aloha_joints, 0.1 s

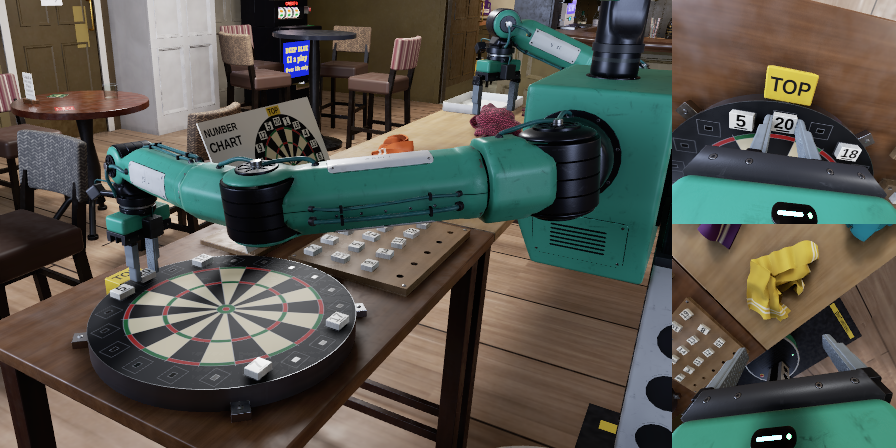R joints 104 91 -78 121 -76 112 -118, 393 -481 258, -1 0 -100, -48 -88 0, 110. L joints 83 38 -85 56 84 -87 19, 765 385 42, 0 1 -100, 1 -100 -1, 33. Torso joints 575. Base. Camera -64 1085 545, 47 -80 -37, -86 -52 2
[1.443, 0.665, -1.481, 0.986, 1.471, -1.516, 0.325, 0.30, 1.813, 1.585, -1.353, 2.115, -1.326, 1.955, -2.064, 1.00, 0.575, 0.000, 0.000, 0.000]

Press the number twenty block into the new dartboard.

[1.434, 0.662, -1.480, 0.980, 1.468, -1.506, 0.321, 0.21, 1.812, 1.583, -1.353, 2.114, -1.326, 1.955, -2.063, 1.00, 0.575, 0.000, 0.000, 0.000]
